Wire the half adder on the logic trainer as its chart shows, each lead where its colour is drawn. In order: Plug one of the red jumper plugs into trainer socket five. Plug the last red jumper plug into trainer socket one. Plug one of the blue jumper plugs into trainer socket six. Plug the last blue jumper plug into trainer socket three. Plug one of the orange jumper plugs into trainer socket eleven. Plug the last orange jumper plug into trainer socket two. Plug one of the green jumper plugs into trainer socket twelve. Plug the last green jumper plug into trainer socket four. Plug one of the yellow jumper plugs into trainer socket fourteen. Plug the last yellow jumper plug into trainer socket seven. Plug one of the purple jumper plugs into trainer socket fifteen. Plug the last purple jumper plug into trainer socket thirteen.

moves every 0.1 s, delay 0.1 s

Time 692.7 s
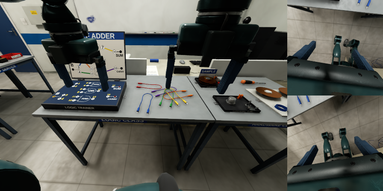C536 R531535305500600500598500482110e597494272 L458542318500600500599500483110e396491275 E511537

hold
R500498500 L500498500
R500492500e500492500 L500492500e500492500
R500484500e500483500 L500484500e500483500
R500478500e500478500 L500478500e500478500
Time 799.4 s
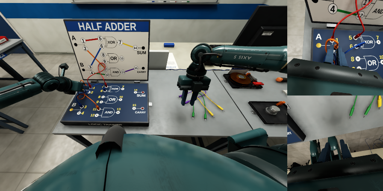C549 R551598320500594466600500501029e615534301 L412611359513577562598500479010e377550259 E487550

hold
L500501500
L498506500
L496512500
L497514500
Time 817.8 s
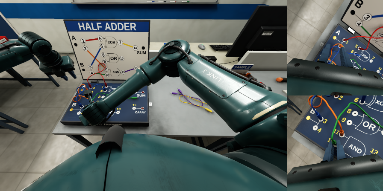C549 R439618319458578546574500567010e523542322 L402590356486593533592500539030e381539269 E487550

R500508500
R501510500
R501511500
R502511500
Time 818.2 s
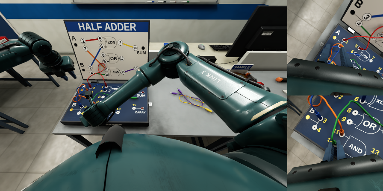C549 R439619320458578547574500567010e523543322 L402590356486593533592500539030e381540269 E487550

R502512500
hold
R503511500
R503510499
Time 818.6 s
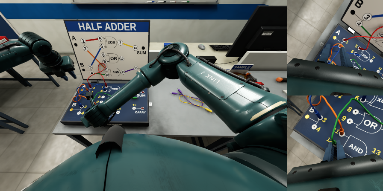C549 R439620319458578547574500567010e523543322 L403590356486593533592500539030e381540269 E487550

R503511499
R503512499
R503513499
hold
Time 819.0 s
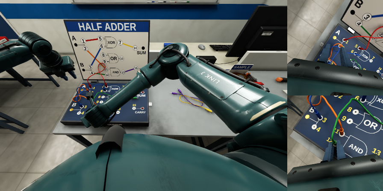C549 R439620320457577547574500567011e523544322 L402590356486593533592500539030e381540269 E487550

hold
R501508500
R500503500
R499500500
R498498501
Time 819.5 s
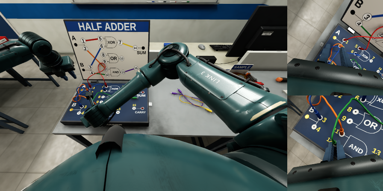C549 R439619319459578546574500567010e523543321 L403590356486593533592500539030e382539269 E487550

R498497501
hold
hold
R499499500500500501519 L500500500500500500520
